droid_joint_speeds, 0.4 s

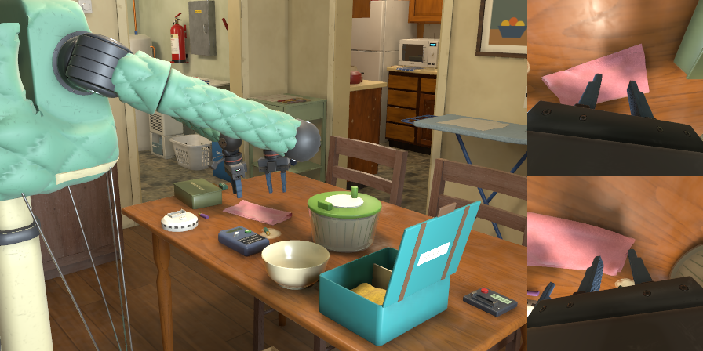R joints 65 26 -86 88 -119 87 27, 803 -50 102, 5 -13 -99, 59 -80 13, 41. L joints 74 33 -105 104 63 -69 58, 704 64 83, 12 -1 -99, 35 94 3, 42. Torso joints 819. Base. Camera -451 -1499 720, 61 74 -28, 77 -64 -1

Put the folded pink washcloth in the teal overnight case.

[-0.03, -0.21, 0.09, -0.29, 0.23, 0.08, 0.42, 0.62, -0.06, -0.15, 0.07, -0.03, -0.12, -0.15, 0.76, 0.61, -0.001, 0.000, 0.000, 0.000]
